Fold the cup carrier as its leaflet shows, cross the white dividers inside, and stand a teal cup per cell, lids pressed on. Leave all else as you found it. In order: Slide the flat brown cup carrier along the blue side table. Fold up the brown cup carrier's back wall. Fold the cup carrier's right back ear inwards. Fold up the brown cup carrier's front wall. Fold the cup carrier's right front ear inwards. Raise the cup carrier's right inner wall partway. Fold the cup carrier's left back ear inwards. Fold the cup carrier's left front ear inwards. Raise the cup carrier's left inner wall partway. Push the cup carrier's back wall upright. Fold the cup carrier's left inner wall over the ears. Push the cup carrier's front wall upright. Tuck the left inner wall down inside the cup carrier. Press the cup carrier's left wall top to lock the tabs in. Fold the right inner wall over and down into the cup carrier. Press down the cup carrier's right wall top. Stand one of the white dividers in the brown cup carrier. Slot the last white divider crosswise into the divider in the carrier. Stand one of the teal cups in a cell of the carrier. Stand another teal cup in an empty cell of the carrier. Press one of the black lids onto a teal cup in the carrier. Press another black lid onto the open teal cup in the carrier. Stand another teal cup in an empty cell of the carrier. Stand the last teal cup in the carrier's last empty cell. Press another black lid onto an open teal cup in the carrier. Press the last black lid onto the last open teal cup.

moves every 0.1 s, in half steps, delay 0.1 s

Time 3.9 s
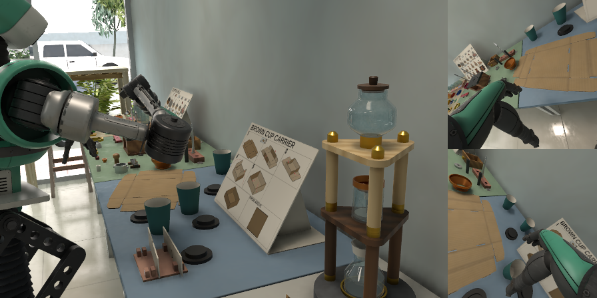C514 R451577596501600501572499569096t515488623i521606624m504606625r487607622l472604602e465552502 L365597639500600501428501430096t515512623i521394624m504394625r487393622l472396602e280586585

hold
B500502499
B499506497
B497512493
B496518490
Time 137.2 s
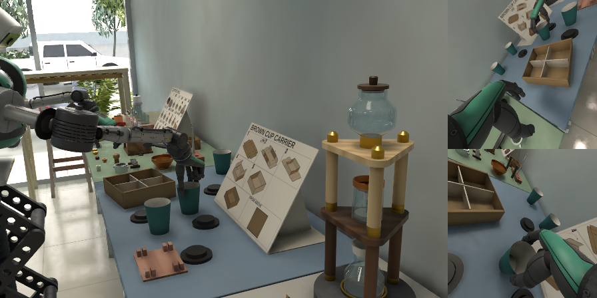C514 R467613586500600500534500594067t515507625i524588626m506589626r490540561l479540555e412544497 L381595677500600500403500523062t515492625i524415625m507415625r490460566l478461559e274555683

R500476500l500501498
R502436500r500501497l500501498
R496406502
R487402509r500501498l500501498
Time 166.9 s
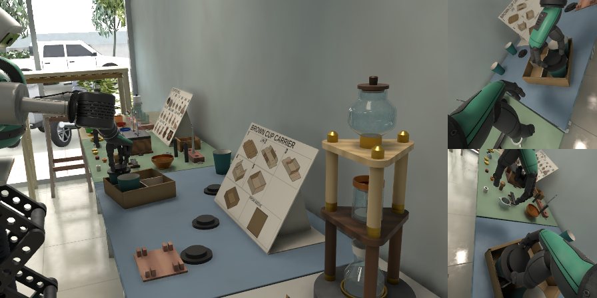C514 R400605635500600500530500595051t515510624i524576625m506577625r490543556l478542551e416538531 L381595677500600500403500523062t515492625i524415625m507415625r490460566l478461559e274555683

R500496500t500499500i500502500m500502500
R500492500t500498500i500502500m500502500
R500474500t500496500i500505500m500505500
R505460492500502500500t500493500i500511500m500510500r500499502l500499501
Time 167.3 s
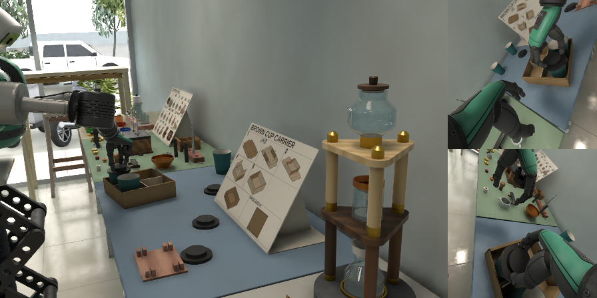C514 R401604635500600500530500595056t515508624i524578625m506579625r490543556l478542551e416537531 L381595677500600500403500523062t515492625i524415625m507415625r490460566l478461559e274555683

R530470451500508500500t500496500m500509500r500498506l501498505
R558488409500514500500t500499500r500498505l500498504e508482405
R570496387500516500500r500497505l501498504e502484385
R572498383500516500500m500501500r500498503l501498503e490490382
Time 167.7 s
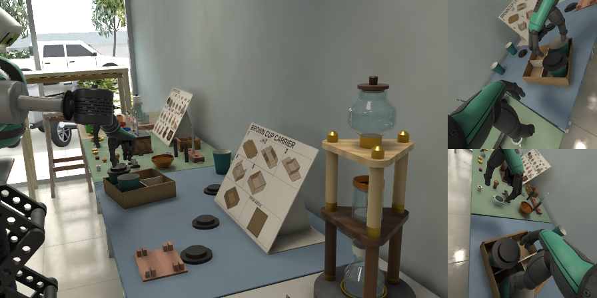C514 R411598619500600501539499592070t515504624i524589625m507588625r490540561l478539555e417533513 L381595677500600500403500523062t515492625i524415625m507415625r490460566l478461559e274555683

R570500385498516502500r500499503e480490385
R568498388498516500500l500500502e470488392
R568500388498518500500r500500502e463490395
R570498387500518500500r500501502e458486405
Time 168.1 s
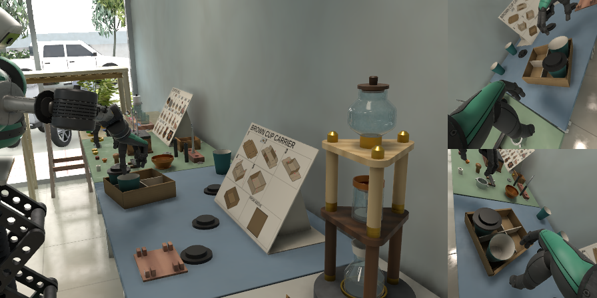C514 R426598593500600501550499586070t515504624i524589625m507589625r490539564l479538558e410532488 L381595677500600500403500523062t515492625i524415625m507415625r490460566l478461559e274555683

R572500385500516500500l500501501
R570498385498516500500
R570498387498518500500l500500501
R570498387498518500500
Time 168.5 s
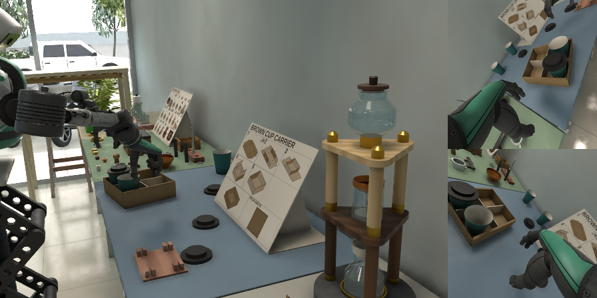C514 R439598571500600501560499580070t515504624i524589625m507589625r490540566l478539559e399530471 L381595677500600500403500523062t515492625i524415625m507415625r490460566l478461559e274555683

R570498387500518500500
R570498387500516500500
R570498387500516500500
R570498385498518500500
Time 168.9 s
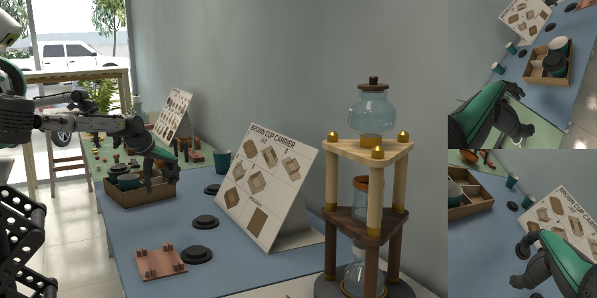C514 R454597547500600501569499572070t515504624i524589625m507589625r490540566l478539559e388530461 L381595677500600500403500523062t515492625i524415625m507415625r490460566l478461559e274555683

R570498385498518500500e476492482
R570500387500516500500
R569506394500516498500
R560522404498516500500
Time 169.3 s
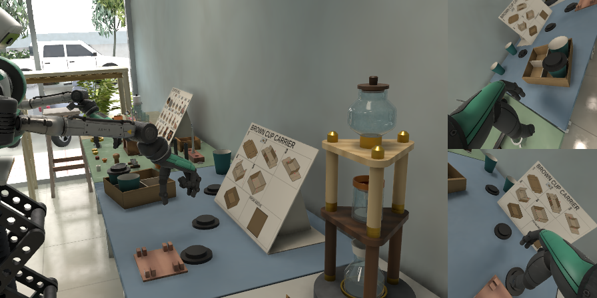C514 R471598519500600501579500561070t515504624i524589625m507589625r490540566l478539559e385529458 L381595677500600500403500523062t515492625i524415625m507415625r490460566l478461559e274555683

R537548441
R514576477
R502590496500502498500
R500584500500502498500
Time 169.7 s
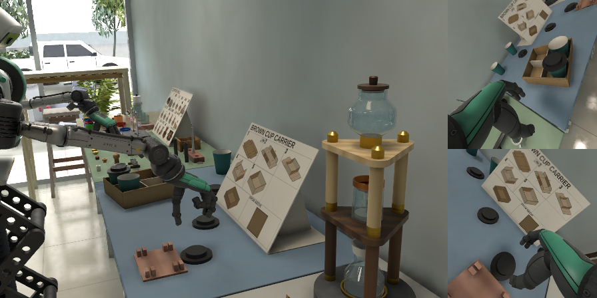C514 R476610511499600500581500558070t515504624i524589625m507589625r490540566l478539559e388532461 L381595677500600500403500523062t515492625i524415625m507415625r490460566l478461559e274555683

R498550500
R498516500
R500500500
hold
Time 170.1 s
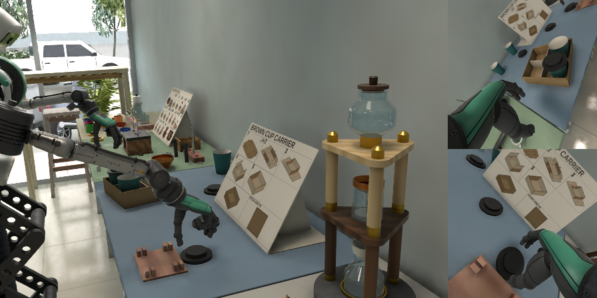C514 R476619511500600500582500558070t515504624i524589625m507589625r490540566l478539559e390534462 L381595677500600500403500523062t515492625i524415625m507415625r490460566l478461559e274555683

hold
hold
R500518502e509498507
R500536502
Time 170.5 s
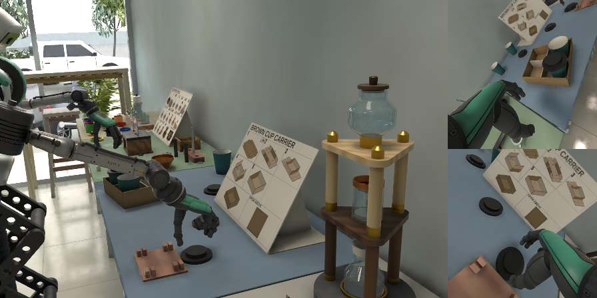C514 R476620511500600500582500558070t515504624i524589625m507589625r490540566l478539559e390534463 L381595677500600500403500523062t515492625i524415625m507415625r490460566l478461559e274555683

R500540502
R500534500
R500518500
hold
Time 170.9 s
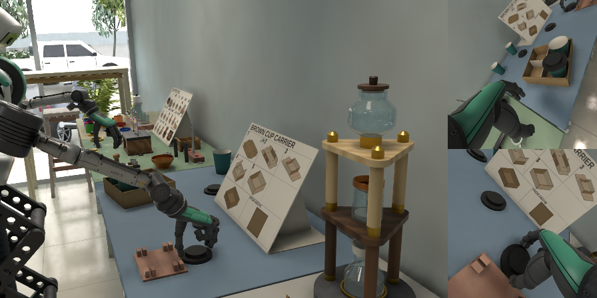C514 R476627511500600500582500558070t515504624i524589625m507589625r490540566l478539559e392536465 L381595677500600500403500523062t515492625i524415625m507415625r490460566l478461559e274555683

R498500500
hold
R500500500t500504500i500497500m500497500
Rt500507500i500495500m500495500
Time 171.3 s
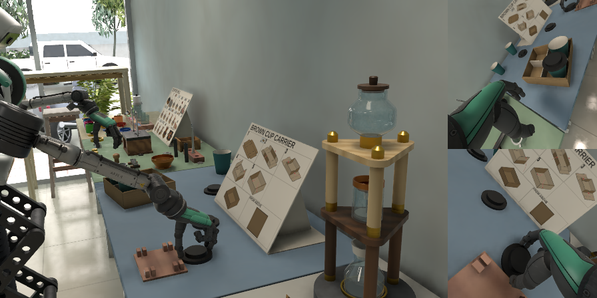C514 R476628511500600500582500558069t515505624i524588625m507589625r490540566l478539559e392536465 L381595677500600500403500523062t515492625i524415625m507415625r490460566l478461559e274555683

Ri500495500m500495500
Rt500506500i500495500m500495500
Rt500505500i500495500m500495500
Rt500505500i500495500m500495500
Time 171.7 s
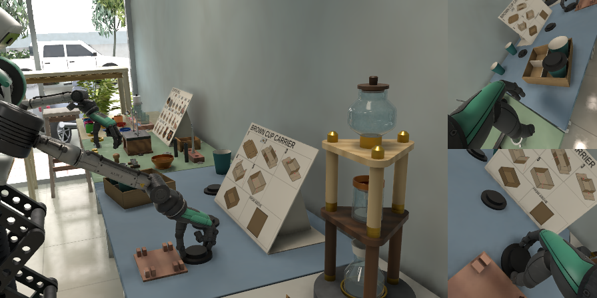C514 R476628511500600500582500558055t515512624i524582625m506582625r490540566l478539559e392536465 L381595677500600500403500523062t515492625i524415625m507415625r490460566l478461559e274555683

Ri500495500m500495500
Rt500501500i500499500m500499500
Rt501505500i499498500m500498500r500500499
Rt501510499i499496500m500496499r500500497l501501498
Rt501512499i499495500m500495499l501501497
Rr500500497
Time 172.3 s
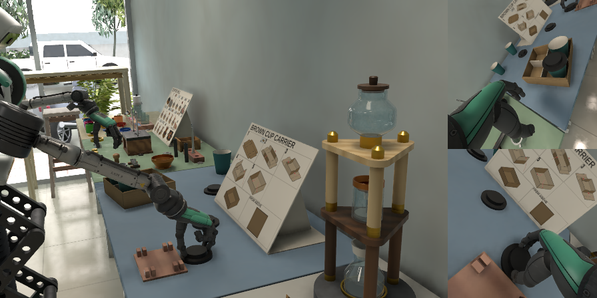C514 R476628511500600500582500558051t515514624i524580626m506581625r490540564l479539558e392536465 L381595677500600500403500523062t515492625i524415625m507415625r490460566l478461559e274555683

Rt501512499i500493499m500493499r500500497l501501498
Rr500500497l501500498
R500492500r500500497l500500498
R500456500
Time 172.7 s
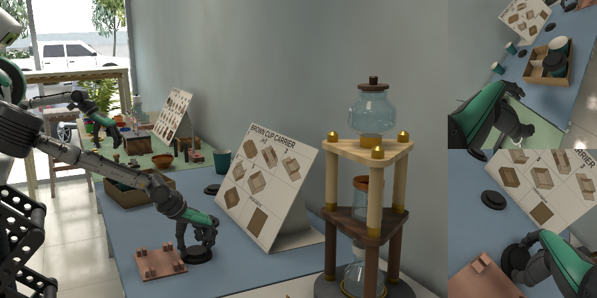C514 R476627511500600500582500558050t515514624i524579625m506580625r490540560l479540555e392536465 L381595677500600500403500523062t515492625i524415625m507415625r490460566l478461559e274555683

R500418500r500500497l500500498
R498396500
R498392502t500512499r500501498l500501498
R491402515500498502500
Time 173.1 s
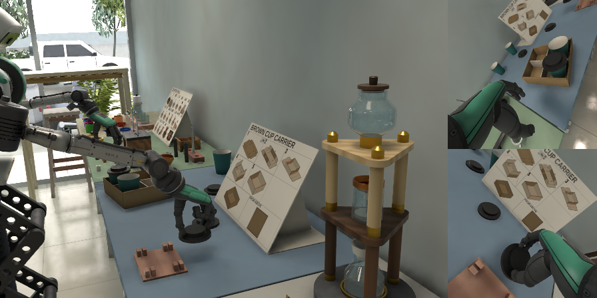C514 R476607511501600500582499557051t515514624i524579625m506580625r491540558l479540553e386531460 L381595677500600500403500523062t515492625i524415625m507415625r490460566l478461559e274555683

R481418534498498502500
R465452561498498502500r499501499l500501499
R451484585498496504500
R444500595498496504500
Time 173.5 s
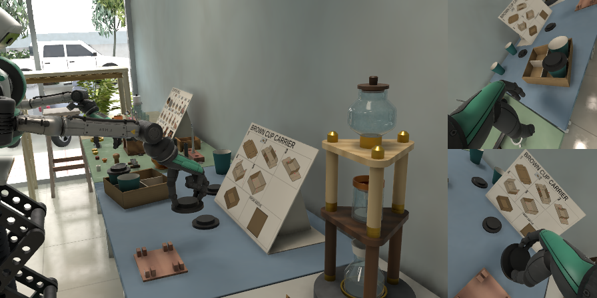C514 R469595523499600499581502559051t515514624i524579625m506580625r490541557l478541552e385529459 L381595677500600500403500523062t515492625i524415625m507415625r490460566l478461559e274555683

R444500595498496504500r500501499e523494516
R444500595498496504500e528490520
R446500595498496502500
R444500595496498504500
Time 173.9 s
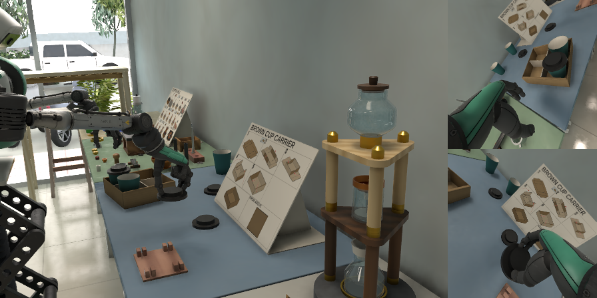C514 R457596544497600497579504561051t515514624i524579625m506580625r490542556l478542551e391528463 L381595677500600500403500523062t515492625i524415625m507415625r490460566l478461559e274555683

R444498595496498504500
R442500593498496502500
R444500593498496502500
R444500595498496504500
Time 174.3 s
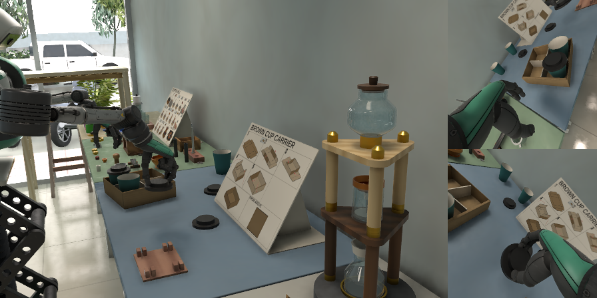C514 R445595565495600495578507563051t515514624i524579625m506580625r490542556l478542551e401528473 L381595677500600500403500523062t515492625i524415625m507415625r490460566l478461559e274555683

R444500595e548494570
R444500593498498502500
R444498593498496502500
R444500595498496504500
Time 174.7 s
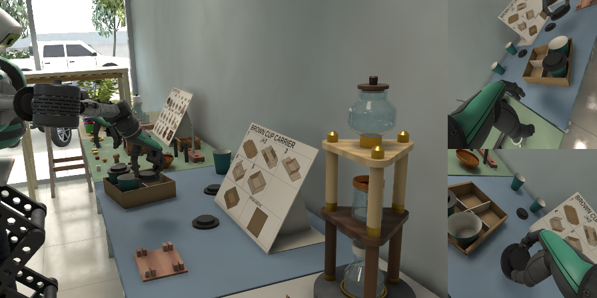C514 R433596586493600493576510564050t515514624i524579625m506580625r490542556l478542551e411528489 L381595677500600500403500523062t515492625i524415625m507415625r490460566l478461559e274555683

R444500595498496504500e532502594
R444500593498496502500e525500598
R446500591498496502500e517502599
R451516583e510512591
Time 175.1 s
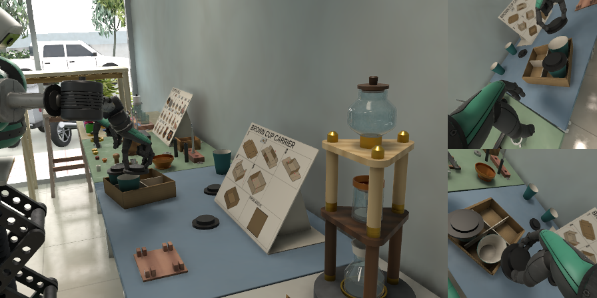C514 R421596606491599491574513566050t515514624i524579625m506580625r490542556l478542551e417529510 L381595677500600500403500523062t515492625i524415625m507415625r490460566l478461559e274555683

R458528568500498502500
R475522538
R493504513500500500500
hold
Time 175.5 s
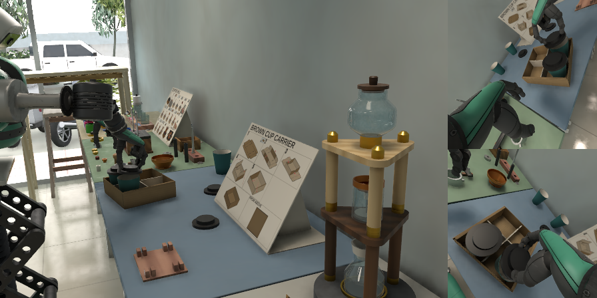C514 R415600616490599490573514567050t515514624i524579625m506580625r490542556l478542551e417531521 L381595677500600500403500523062t515492625i524415625m507415625r490460566l478461559e274555683

hold
hold
hold
R500508498
R498514496
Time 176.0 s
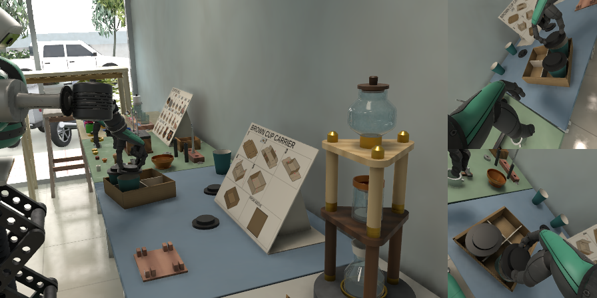C514 R415600616490599491573514567050t515514624i524579625m506580625r490542556l478542551e417532521 L381595677500600500403500523062t515492625i524415625m507415625r490460566l478461559e274555683

R498514496
R498510496
R495506494502500498500
R491504491504500496500
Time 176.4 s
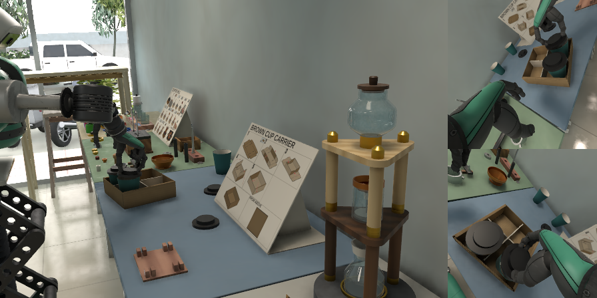C514 R414603615490599491573513567050t515514624i524579625m506580625r490542556l478542551e417533520 L381595677500600500403500523062t515492625i524415625m507415625r490460566l478461559e274555683

R489506489507500491500
R491508491511500487500
R493508495511500489500
R496508496509500491500
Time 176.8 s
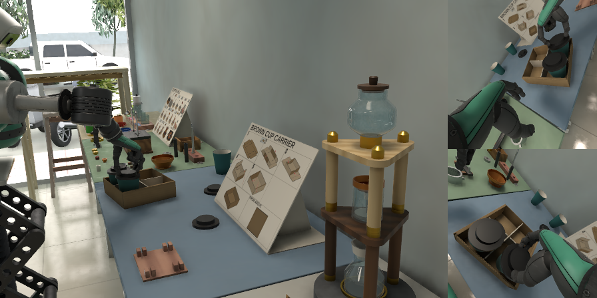C514 R413604613497600497574504567050t515514624i524579625m506580625r490542556l478542551e417535517 L381595677500600500403500523062t515492625i524415625m507415625r490460566l478461559e274555683

R498506498t502513499i499495500r500501500
hold
hold
R500512500
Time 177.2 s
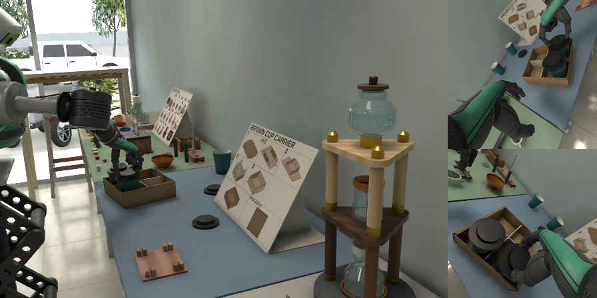C514 R413605613500600500574500567050t515514625i524579626m506580625r490543556l478542551e417536516 L381595677500600500403500523062t515492625i524415625m507415625r490460566l478461559e274555683

R500522500e500504504
R500528498
R500534496t501512498i499494499
R500536496
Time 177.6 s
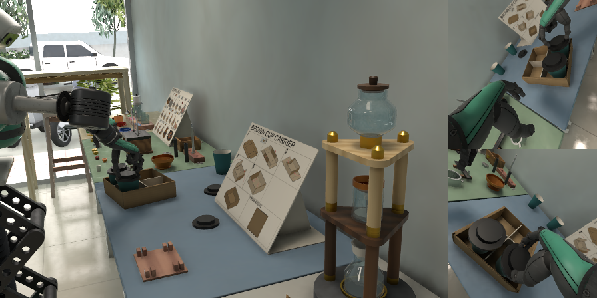C514 R413605614501600501574499567051t515514624i524579626m506580625r490543556l478542551e417536516 L380595677500600500403500523062t515492625i524415625m507415625r490460566l478461559e274555683

R500534496
R498518496
R498502496
R500500496
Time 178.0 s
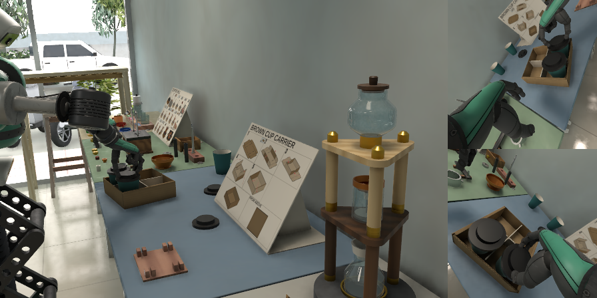C514 R413605614500600501574499567051t515514624i524579625m506580625r490543556l478542551e417536516 L380595677500600500403500523062t515492625i524415625m507415625r490460566l478461559e274555683

hold
hold
hold
R500500500t500511499
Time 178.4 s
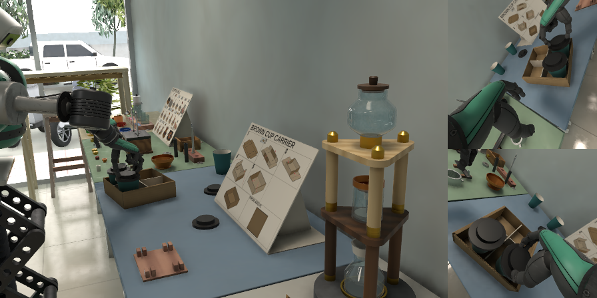C514 R413605613500600500574500567051t515514624i524579625m506580625r490543556l478542551e417536516 L381595677500600500403500523062t515492625i524415625m507415625r490460566l478461559e274555683

Rt500505500i500497500m500497500
R500498500t500499500i500501500m500501500
Rt500499500
R500496500t500499500i500502500m500502500
R500492500t500498500i500502500m500502500
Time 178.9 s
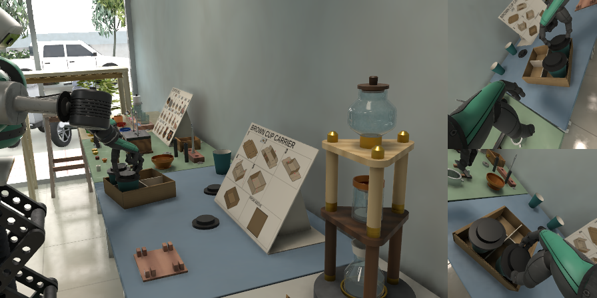C514 R413605613500600500574500567054t515512624i524580625m506581625r490543556l478542551e417535516 L381595677500600500403500523062t515492625i524415625m507415625r490460566l478461559e274555683

R500474500t500496500i500504500m500504500
R506458495t500492500i500508500m500507500r500499502l500499501
R535464469t500494500r500498506l501498505e498472458
R567476440500502500500r500499504l500499504e492474430
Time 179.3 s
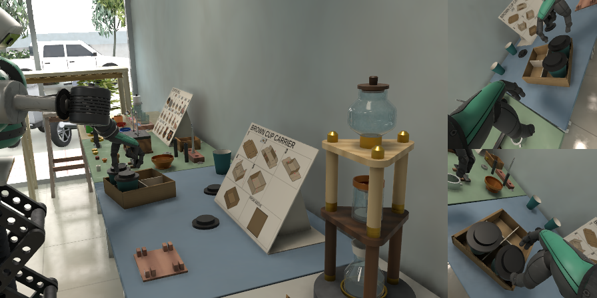C514 R416598611500600500574500567067t515506624i524588625m506588625r490542558l478540553e417531512 L381595677500600500403500523062t515492625i524415625m507415625r490460566l478461559e274555683

R584482426500504500500r500499503l500499503e487480415
R586484424r500500502l500500502e483482419
R584484426500502500500
R578484433500504500500r500500502
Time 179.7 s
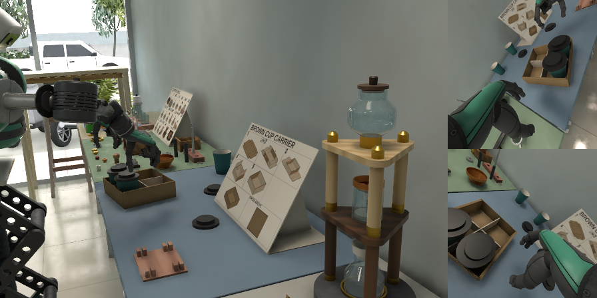C514 R434595594500600500575500566069t515505624i524589625m506589625r490541562l478540557e413528494 L381595677500600500403500523062t515492625i524415625m507415625r490460566l478461559e274556683

R548488458r500500502l500500502
hold
R502500500r500500502
Rl501500501
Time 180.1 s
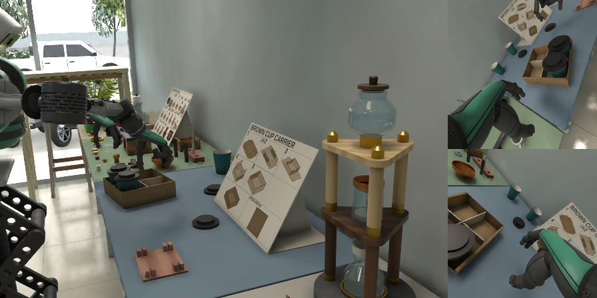C514 R440593589500600500576500565069t515505624i524589625m506589625r490541564l478540558e411527489 L381595677500600500403500523062t515492625i524415625m507415625r490460566l478461559e274556683

B500501500
Rr500499501 B504508500
R498500500 B512521500
B519534501
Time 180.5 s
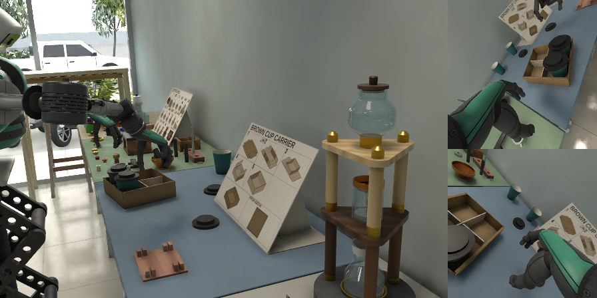C514 R441593592500600501576499565069t515505624i524589625m506589625r490540566l479540559e412527494 L381594680500600501403500523062t515492625i524415625m507415625r490460566l478461559e275555687

B524543501
B525545501
B523541500
B516530500
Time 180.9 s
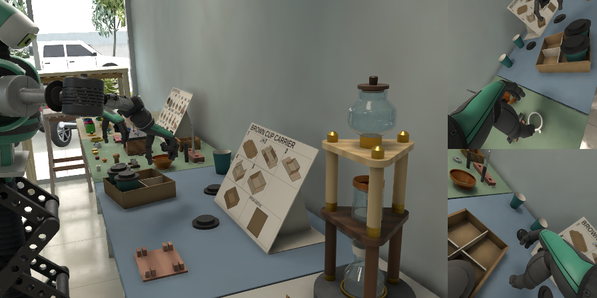C514 R445594618500600499576501565069t515505624i524589625m506589625r490540566l479540559e415527515 L385596706500600499403500522062t515492625i524415625m507415625r490460566l478461559e278556708

B508515500
hold
hold
hold
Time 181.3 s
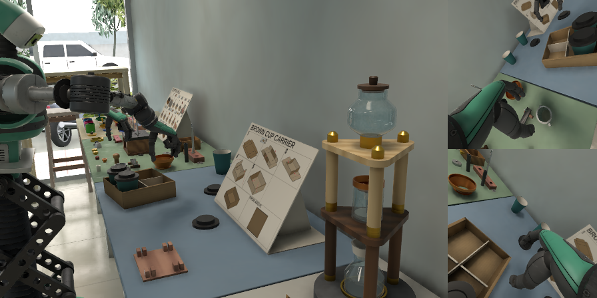C514 R445593619500600500576500565069t515505624i524589625m506589625r490540566l479540559e416527520 L385595707500600500403500522062t515492625i524415625m507415625r490460566l478461559e278555713

hold
hold
hold
hold
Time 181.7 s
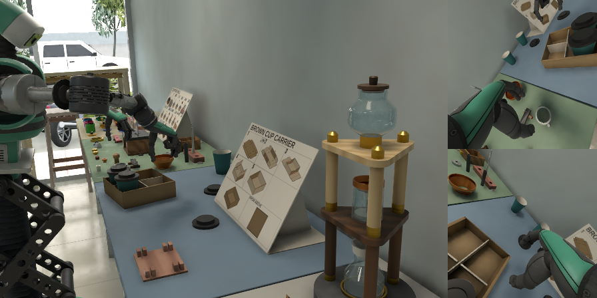C514 R445594619500600500576500565069t515505624i524589625m506589625r490540566l479540559e416527520 L385596707500600500403500522062t515492625i524415625m507415625r490460566l478461559e278556713

hold
hold
hold
hold
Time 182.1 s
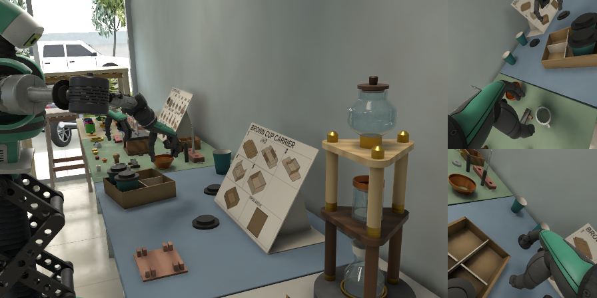C514 R445593619500600500576500565069t515505624i524589625m506589625r490540566l479540559e416527520 L385595707500600500403500522062t515492625i524415625m507415625r490460566l478461559e278556713

R500498500 L500498500
Re502508498 Le502512500
Re504514496 Le502522500
R500498500e504518496 L500498500e504526502
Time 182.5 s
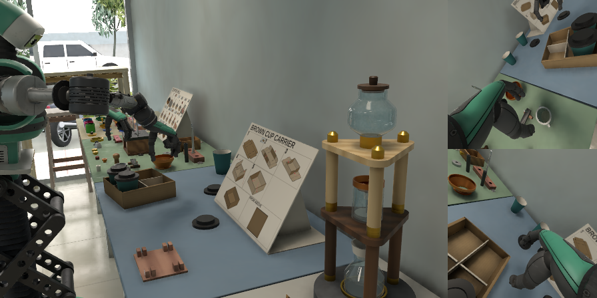C514 R445594619500600500576500565069t515505624i524589625m506589625r490540566l479540559e416529519 L385595707500600500403500522062t515492625i524415625m507415625r490460566l478461559e279558713

R500494502e504516496 Le504526502
Re506520495 Le506532501
Re506524495 Le506536503
Re508528495 L500498500e508540503
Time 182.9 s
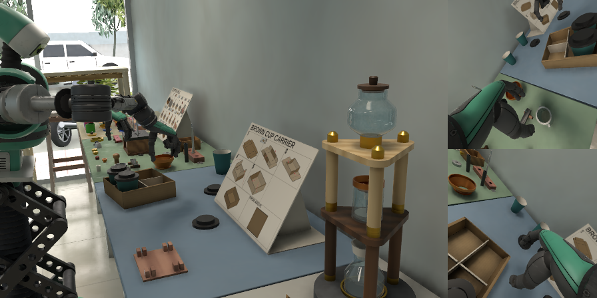C514 R445593619500600500576500565069t515505624i524589625m506589625r490540566l479540559e417533518 L385595707500600500403500522062t515492625i524415625m507415625r490460566l478461559e280565713

Re508528495 Le510540505
R500496500e508530497 Le513540507
Re510532497 L500498500e515542507
Re510532497 Le515540509
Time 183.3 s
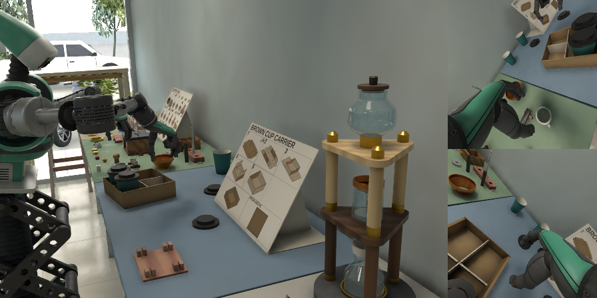C514 R445593619500600500576500565069t515505624i524589625m506589625r490540566l479540559e419540517 L385595707500600500403500522062t515492625i524415625m507415625r490460566l478461559e282574714

Re510534499 Le517540511
Re510536499 Le519542510
Re510532501 Le519540510
Re510532501 L500500502e519536512
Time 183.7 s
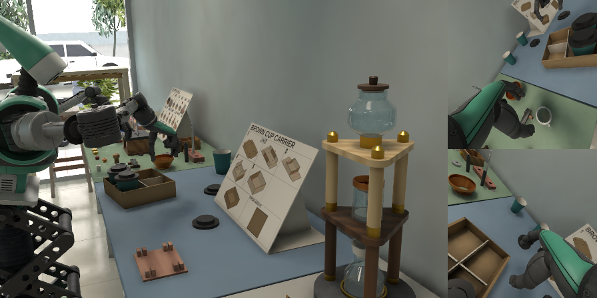C514 R445593619500600500576500565069t515505624i524589625m506589625r490540566l479540559e421548517 L385595707500600500403500522062t515492625i524415625m507415625r490460566l478461559e286583716

R500500500e512534503 Le521538514
Re512534503 Le521536514
Re510528503 Le519528512
R500498500e508520503 L500500500e515520509
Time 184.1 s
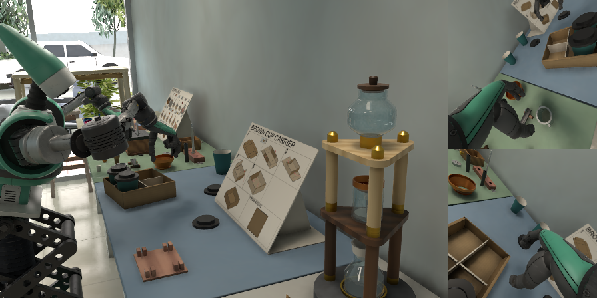C514 R445593619500600500576500565069t515505624i524589625m506589625r490540566l479540559e424555517 L385595707500600500403500522062t515492625i524415625m507415625r490460566l478461559e290591719

R498500500e506516503 Le511516507
Re506516503
R500504500
hold
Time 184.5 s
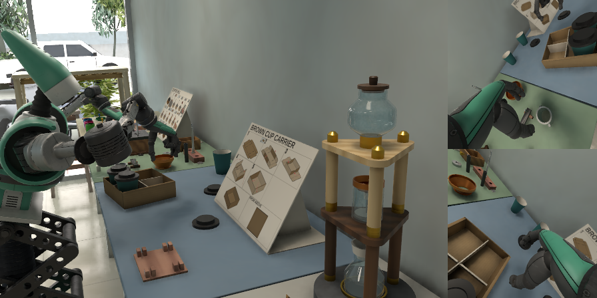C514 R445593619500600500576500565069t515505624i524589625m506589625r490540566l479540559e425558518 L385595707500600500403500522062t515492625i524415625m507415625r490460566l478461559e292593720

R500502500
hold
hold
R500482500t500499500i500501500m500502500
